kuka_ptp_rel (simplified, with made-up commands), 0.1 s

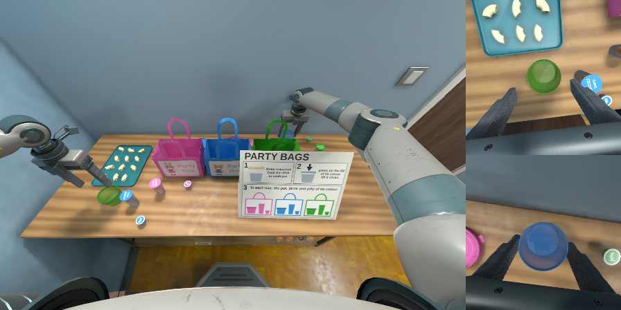R joints 80 25 -94 44 87 -70 19, 827 -317 52, 14 0 -99, 1 -100 0, 83. L joints 94 86 -102 115 -93 82 -150, 442 533 141, 0 -1 -100, 1 -100 1, 96. Torso joints 778. Base. Head 0 49. Camera 134 2 660, 66 0 -75, 0 -100 0

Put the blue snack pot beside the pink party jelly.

R: PTP_REL {A1 1.04, A2 0.52, A3 0.27, A4 1.32, A5 -0.09, A6 -1.18, A7 0.72}
R: GRIP(77.3)
